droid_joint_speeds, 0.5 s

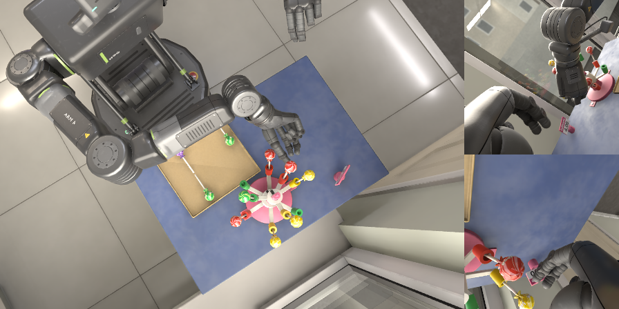R joints 117 -1 -86 76 -115 72 120, 641 117 949, 90 -20 -38, -14 70 -70, 34, tips 15 23 125, 24 71 125, 6 71 125, -10 41 66, -21 39 59. L joints 152 88 -93 121 108 -63 -8, 445 308 1061, 48 -9 -87, -62 66 -41, 33, tips 15 -23 124, 24 -71 126, 6 -71 125, -10 -40 66, -21 -39 60. Torso joints 129. Camera 667 -87 1899, -13 10 -99, 67 74 -1

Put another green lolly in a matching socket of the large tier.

[0.01, 0.02, 0.30, -0.25, 0.51, 0.28, 0.05, 0.65, 0.000, 0.000, 0.000, 0.000, 0.000, 0.000, 0.000, 0.000, 0.000, 0.000, 0.000, 0.000, 0.000, 0.000, 0.000, 0.00, 0.00, 0.00, 0.00, 0.00, 0.00, 0.00, 0.65, 0.000, 0.000, 0.000, 0.000, 0.000, 0.000, 0.000, 0.000, 0.000, 0.000, 0.000, 0.000, 0.000, 0.000, 0.000, 0.000]
